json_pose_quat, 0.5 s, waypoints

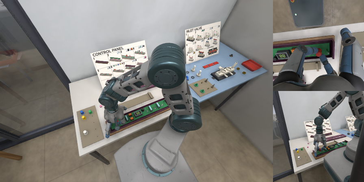R 327 130 75, 0 0 -100, 76 65 0, 14, tips 0 -16 157, 97 0 156, 0 17 157, -98 0 156. Base. Head -23 52. Camera 9 134 758, 56 -24 -79, -39 -92 0
{"arm": {"position": [0.327, 0.130, 0.075], "rotation": [0.000, 0.420, 0.907, -0.001], "gripper": 0.014, "thumb": [0.000, -0.016, 0.157], "index": [0.097, 0.000, 0.156], "middle": [0.000, 0.017, 0.157], "ring": [-0.098, 0.000, 0.156]}, "base": [0.000, 0.000, 0.000], "head": [-0.397, 0.915]}

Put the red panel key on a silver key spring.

{"arm": {"position": [0.327, 0.130, 0.062], "rotation": [0.000, 0.421, 0.907, -0.001], "gripper": 0.000, "thumb": [0.000, -0.009, 0.153], "middle": [0.000, 0.006, 0.151], "ring": [-0.097, 0.000, 0.156]}, "head": [-0.395, 0.915]}
